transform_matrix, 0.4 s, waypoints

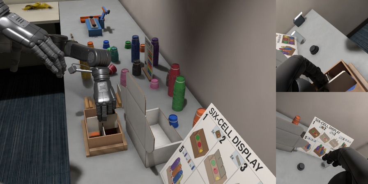R 463 -185 439, 0 0 -100, 100 0 0, 96, tips 15 -12 123, 21 106 124, 4 106 125, -13 107 122, -28 104 102. L 563 45 114, 3 -5 -100, -25 97 -6, 0, tips 15 -39 123, 24 -51 125, 7 -50 125, -10 -42 57, -22 -41 52. Base. Camera 729 -765 745, -3 84 -54, 100 4 0
right matrix: 0.000 1.000 0.002 0.463 1.000 0.000 0.000 -0.185 0.000 0.002 -1.000 0.439; gripper: 0.096; thumb: 0.015 -0.012 0.123; index: 0.021 0.106 0.124; middle: 0.004 0.106 0.125; ring: -0.013 0.107 0.122; little: -0.028 0.104 0.102
left matrix: -0.967 -0.253 0.033 0.563 -0.254 0.966 -0.051 0.045 -0.019 -0.057 -0.998 0.114; gripper: 0.000; thumb: 0.015 -0.039 0.123; index: 0.024 -0.051 0.125; middle: 0.007 -0.050 0.125; ring: -0.010 -0.042 0.057; little: -0.022 -0.041 0.052
base: 0.000 0.000 0.000

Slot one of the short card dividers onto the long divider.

right matrix: 0.000 1.000 0.001 0.464 1.000 0.000 0.000 -0.185 0.000 0.001 -1.000 0.439
left matrix: -0.969 -0.244 0.032 0.564 -0.246 0.968 -0.051 0.045 -0.018 -0.057 -0.998 0.087; thumb: 0.018 -0.068 0.109; index: 0.019 -0.036 0.118; middle: 0.005 -0.034 0.115; ring: -0.010 -0.043 0.056; little: -0.022 -0.042 0.051
